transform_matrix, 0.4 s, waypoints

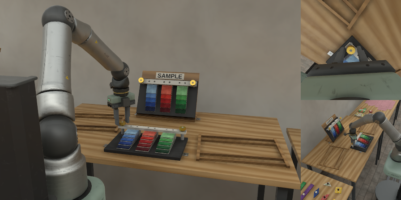R 548 10 73, 0 0 -100, 77 -64 0, 40. Base. Camera -618 -448 533, 92 26 -28, 27 -96 -1
matrix: 0.638 0.770 0.003 0.548 0.770 -0.638 -0.003 0.010 0.000 0.004 -1.000 0.073; gripper: 0.040
base: 0.000 0.000 0.000

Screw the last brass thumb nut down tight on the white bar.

matrix: 0.636 0.771 0.003 0.533 0.771 -0.636 -0.003 0.010 0.000 0.005 -1.000 0.138; gripper: 0.070
